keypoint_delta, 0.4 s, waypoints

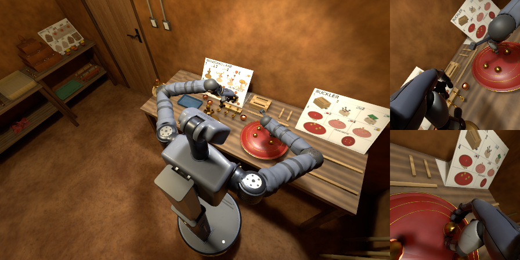R 406 1070 707, 0 100 0, 98 0 19, 40, tips 15 19 124, 24 73 126, 6 74 125, -10 41 60, -22 40 55. L 103 853 804, 0 100 0, -90 0 -44, 29, tips 16 -17 107, 17 -77 108, 6 -44 74, -10 -40 66, -21 -39 60. Base. Camera 1165, -10 80 59, 99 12 0

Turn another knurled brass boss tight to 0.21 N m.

R501499503504500492491501506t500501500i500500500m500500500r500498504l501499504 Lt500501500i500500500m500500500r500500500l500500500 B500500500
